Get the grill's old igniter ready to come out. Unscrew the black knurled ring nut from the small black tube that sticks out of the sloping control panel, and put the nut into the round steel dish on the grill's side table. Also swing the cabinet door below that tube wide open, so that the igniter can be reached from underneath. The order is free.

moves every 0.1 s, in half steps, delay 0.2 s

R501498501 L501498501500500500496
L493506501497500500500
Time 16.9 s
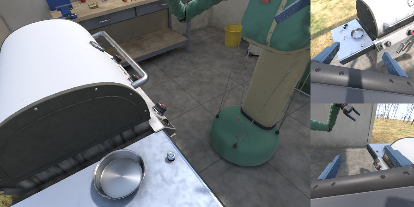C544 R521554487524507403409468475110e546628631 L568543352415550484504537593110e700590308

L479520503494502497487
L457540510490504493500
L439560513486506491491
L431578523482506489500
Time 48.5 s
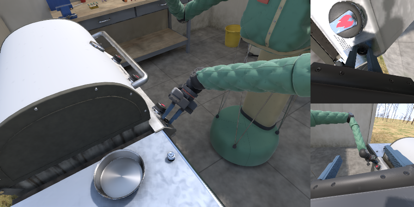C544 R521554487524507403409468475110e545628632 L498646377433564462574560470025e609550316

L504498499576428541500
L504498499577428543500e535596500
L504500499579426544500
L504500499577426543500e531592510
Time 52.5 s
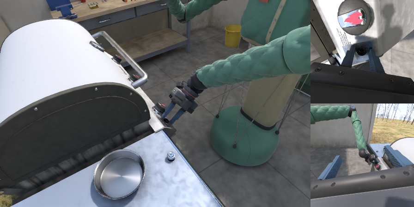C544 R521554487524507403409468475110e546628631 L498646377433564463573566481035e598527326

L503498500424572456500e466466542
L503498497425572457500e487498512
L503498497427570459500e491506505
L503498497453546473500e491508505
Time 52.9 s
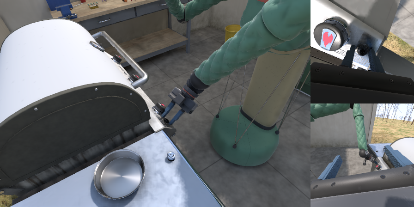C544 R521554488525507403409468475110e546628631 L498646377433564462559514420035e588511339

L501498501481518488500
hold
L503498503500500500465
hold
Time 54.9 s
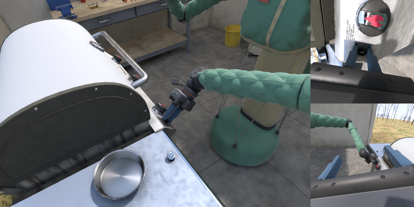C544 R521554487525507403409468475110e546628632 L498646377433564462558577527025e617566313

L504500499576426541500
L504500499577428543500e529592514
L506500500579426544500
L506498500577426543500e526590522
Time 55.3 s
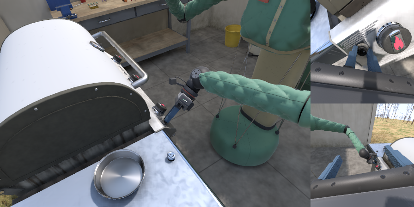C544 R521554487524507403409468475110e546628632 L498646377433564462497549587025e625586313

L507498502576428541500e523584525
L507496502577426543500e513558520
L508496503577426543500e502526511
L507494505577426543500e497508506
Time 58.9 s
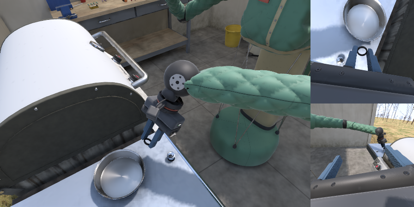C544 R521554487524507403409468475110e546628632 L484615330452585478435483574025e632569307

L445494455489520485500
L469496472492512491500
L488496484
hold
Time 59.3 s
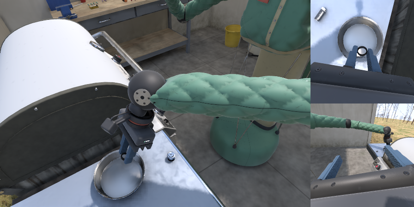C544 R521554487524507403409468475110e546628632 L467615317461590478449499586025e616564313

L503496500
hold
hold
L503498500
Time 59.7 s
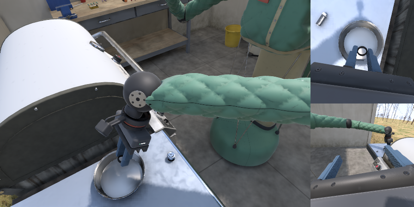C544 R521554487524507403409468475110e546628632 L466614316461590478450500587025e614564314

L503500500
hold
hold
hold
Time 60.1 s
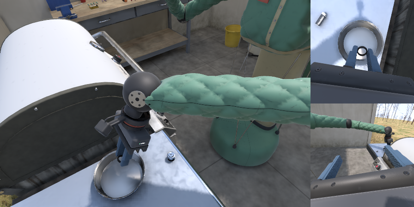C544 R521554487524507403409468475110e546628632 L466614316461590478450500587025e614564314

L500510497
L496526496
L493542493
L491548490
L492548491
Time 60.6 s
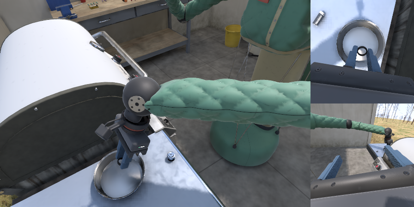C544 R521554487524507403409468475110e546628632 L465618316461590478450500587025e613565314

L493540493
L495530494
L496524496
L497514497
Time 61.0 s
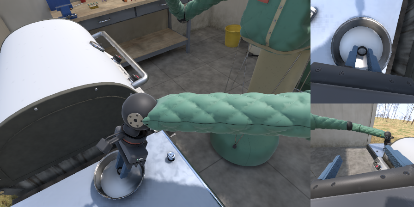C544 R521554487524507403409468475110e546628632 L463628314462590478450500587025e611570316

L501508499500502500513
hold
hold
hold
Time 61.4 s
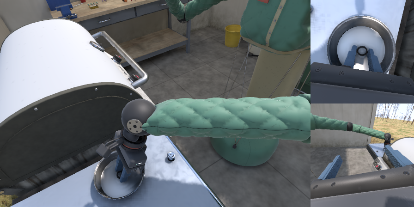C544 R521554487524507403409468475110e546628632 L462632314461590478451500587038e610572317

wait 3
L507478502
L513454505
L522424512e505468493
L533406518e516460488
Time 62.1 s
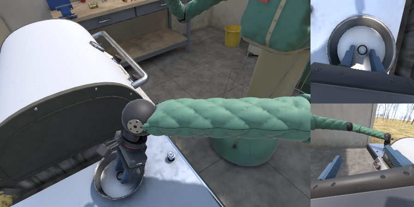C544 R521554487524507403409468475110e546628632 L462632314461590478451500587038e610572317

L551412532499502501500e532466482
L565434547500506503500
L578464558500508503500
L585490566500510503500
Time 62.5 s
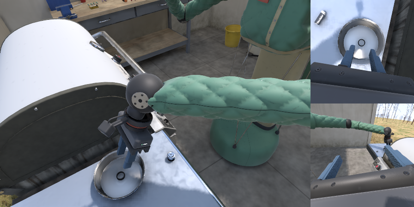C544 R521554487524507403409468475110e546628632 L469614318460589478452500588038e617564313

L588506569500510503500
L589510570501510501500e555508482
L588512572501510501500e552508485
L585514571500510503500e549512488
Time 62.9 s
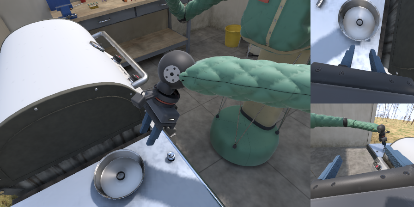C544 R521554487524507403409468475110e546628632 L483610330457588480457500590038e631563307

L582520577500512503500e543514490
L575526578500512503500e533518494
L564534585500512503500e521520497
L554542589500510503503
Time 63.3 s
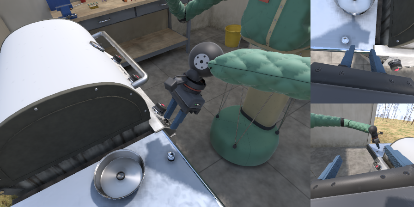C544 R521554487524507403409468475110e546628632 L503613347453587483464499593038e643564303

L542552589500510503500
L530560592500512503500
L517564590500512503500
L508568588500510503500e454544518
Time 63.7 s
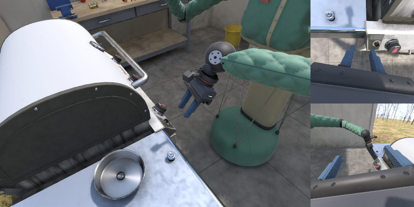C544 R521554487524507403409468475110e546628631 L514622366450585486472499596041e647569303

L498572583500508503500e447546522
L488574582500508503500e441554527
L481574577500508503503e439556531
L479574574500508503500e439556534
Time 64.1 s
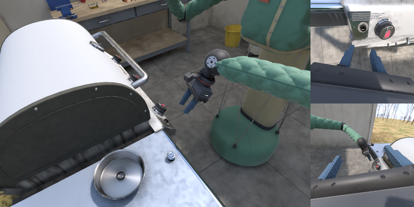C544 R521554487524507403409468475110e546628631 L516635382448585489478499598041e638579307

L477574575500508503500e440560539
L476574574498508504500e440558541
L476576577498508504500e441560546
L477576575500508503500e444560549
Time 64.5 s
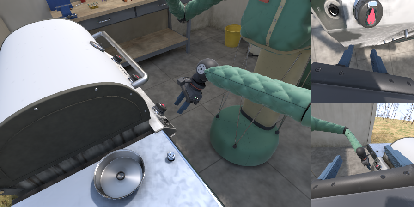C544 R521554487524507403409468475110e546628632 L511651398446584492484499599044e626590314

L479574574500506503500e448558550
L476576577501506504504e447558554
L474576575501508504500
L477574573500508503505
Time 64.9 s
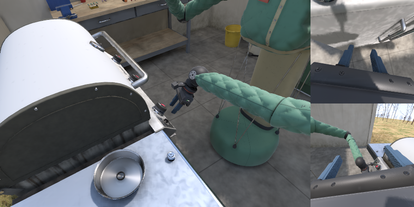C544 R521554487524507403409468475110e546628632 L505670416444582494490500599044e615602323

L477574575500508503500e454556562
L476572574498508504500e453552565
L477572570498508504500e459550565
L477566567500506503500e463546564
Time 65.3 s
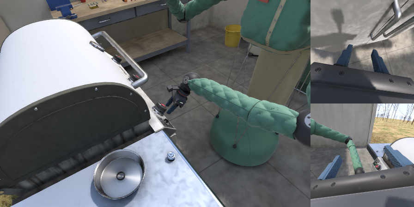C544 R521554487524507403409468475110e546627632 L499687433442581498495499600049e605614335

L485550549500504503500
L491532535
L498514515500502500500
hold
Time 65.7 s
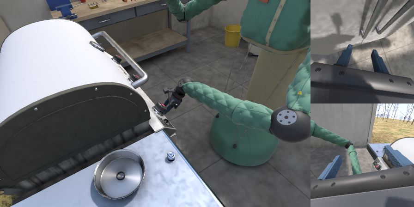C544 R521554487525507403409468475110e546627631 L494701446440580500500500600049e598624347

hold
hold
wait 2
L501494499
hold
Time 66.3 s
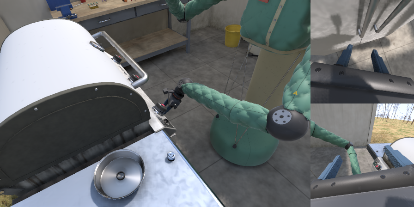C544 R521554487524507403409468475110e546627632 L493703448440580500501500600049e597625349

L501496499
hold
hold
L483508499
L459520500
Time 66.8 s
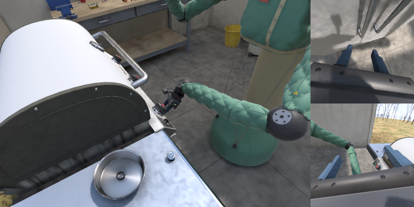C544 R521554487524507403409468475110e546627632 L493703448440580500501500600049e597625349

L438534500e463506540
L425542498e455506549
L429538500e461508549
L441530500e467508547
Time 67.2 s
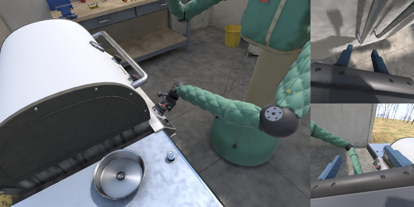C544 R521554487524507403409468475110e546627632 L483709448440580500501500600049e593626354

L462520500e476506533
L480510499e485506522
L492502500e491504514
Le494502511
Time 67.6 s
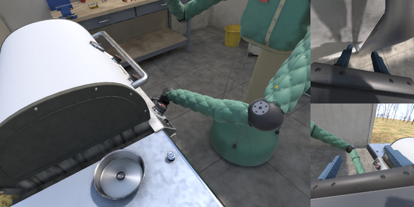C544 R521554487525507403409468475110e546627632 L472715448440580500501500600049e587627362

hold
L503498500501500501460
L501498499501500501460
L503498497500500500460
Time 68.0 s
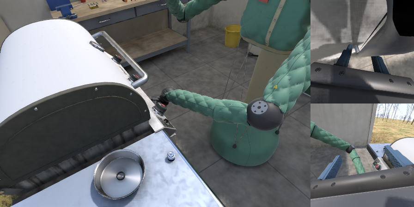C544 R521554487524507403409468475110e546627632 L471715448440580500501500600049e586628363

L503496500500500500460
L503496500500500500475
hold
L504496502
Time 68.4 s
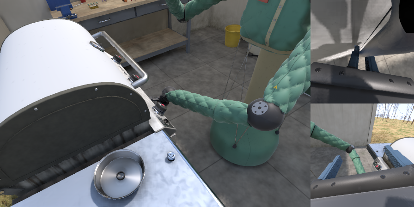C544 R521554487524507403409468475110e546627632 L471716448440580501501500600016e587628362

L514496503500504500500
L528496510500510500500
L556496516500518500500e512492478
L580496522500526500500e521488464
L598496521500532500500e530486456
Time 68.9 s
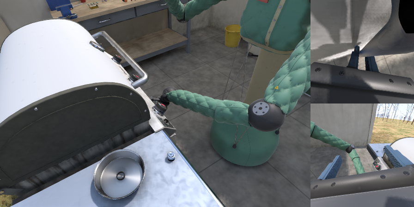C544 R521554487524507403409468475110e545627632 L472716449440580502503500600016e588628361

L607496516500534500500e533482450
L616496510500536500500e536476445
L619496502500538500500e538470444
L619496494500538500500e538464444
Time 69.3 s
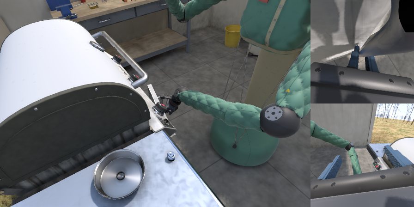C544 R521554487524507403409468475110e546627632 L490716453442580514523500597016e595625351

L614496485500536500500e533456445
L617496477500538500500e548464443
L613496469500538500500e570482443
L614496458499538499500e585488441
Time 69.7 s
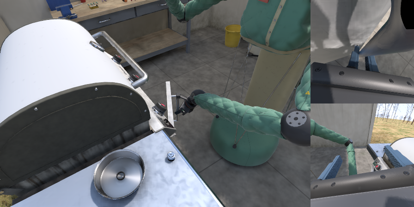C544 R521554487524507403409468475110e546627632 L517716453449580532553500585016e604617338

L608496452500536500500e572472445
L603496443500536500500e555450447
L600496438500538500500e542432448
L595498432499538499500e530426453
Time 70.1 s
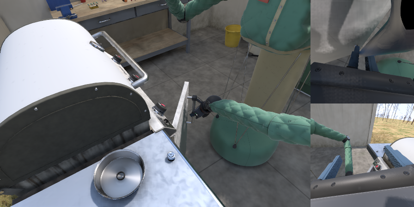C544 R521554487524507403409468475110e546628632 L540716446460580545575500566016e620613326

L589498426499536499500e519418458
L575496428497532500500e500412467
L565496432497528500500e480408478
L555498436497526500500e472418488
